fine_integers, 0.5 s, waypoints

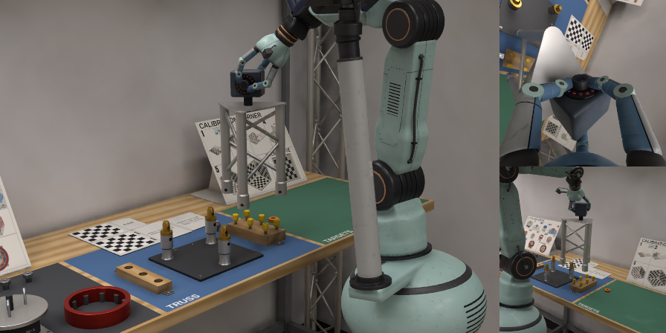R 408 12 461, 60 29 -75, 80 -16 58, 52, tips 0 -24 145, 17 7 146, -52 28 147. Base. Camera -768 1410 698, 62 -74 -25, -77 -64 -1
40835,1168,46050,20036,18862,9984,5164,0,-2399,14525,1728,680,14631,-5168,2828,14688,0,0,0

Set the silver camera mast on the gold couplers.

41348,10025,46202,14210,25631,11319,3670,0,-106,13390,-1273,-721,12631,-1569,1327,13988,-67,32,-2
